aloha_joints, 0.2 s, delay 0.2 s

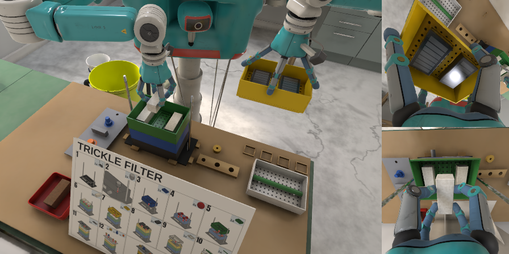R joints 83 41 -70 116 90 -91 68, 363 -95 248, 0 0 -100, 92 39 0, 41, tips 0 -27 122, 27 0 123, 0 27 122, -27 0 122. L joints 87 65 -60 118 -75 98 45, 385 220 355, 1 0 -100, 89 -46 1, 114, tips 0 63 124, 93 0 112, 0 -64 124, -90 0 114. Torso joints 482. Base. Camera 860 -16 702, -65 3 -76, -1 100 5
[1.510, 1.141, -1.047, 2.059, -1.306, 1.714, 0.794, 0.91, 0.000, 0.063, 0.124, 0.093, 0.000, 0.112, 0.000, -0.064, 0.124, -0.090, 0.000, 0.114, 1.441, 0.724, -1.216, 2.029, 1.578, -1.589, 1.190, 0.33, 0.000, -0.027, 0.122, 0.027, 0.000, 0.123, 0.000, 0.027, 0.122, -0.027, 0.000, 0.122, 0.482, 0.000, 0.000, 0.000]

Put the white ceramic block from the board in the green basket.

[1.511, 1.142, -1.046, 2.059, -1.304, 1.715, 0.794, 0.79, 0.000, 0.030, 0.123, 0.087, 0.000, 0.116, 0.000, -0.016, 0.119, -0.085, 0.000, 0.117, 1.362, 0.691, -1.283, 2.017, 1.463, -1.530, 1.182, 0.21, 0.000, -0.018, 0.119, 0.012, 0.000, 0.118, 0.000, 0.013, 0.117, -0.012, 0.000, 0.117, 0.482, 0.000, 0.000, 0.000]
